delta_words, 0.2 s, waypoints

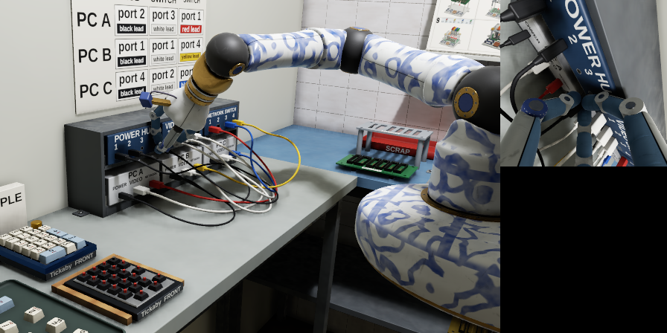R -162 260 976, -51 76 41, 7 -44 89, 5, tips 0 -12 147, 6 3 140, -9 7 146. Base. Camera 383, 2 29 96, 100 -6 0

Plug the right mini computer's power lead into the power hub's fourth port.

R left 2 away 3 tipaway 0 close 5t500512493i505507503m510483491 B500500500
